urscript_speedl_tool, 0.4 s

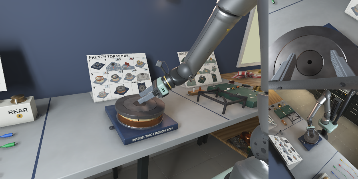R 36 256 598, -81 57 9, 11 0 99, 66. Base. Camera 1236, 0 34 94, 100 -1 0

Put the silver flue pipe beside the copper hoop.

speedl(in_tool([-0.028, 0.194, -0.080, -0.31, 0.01, 0.21]), a=5)
rq_move(101)
set_base([0.000, 0.000, 0.000])
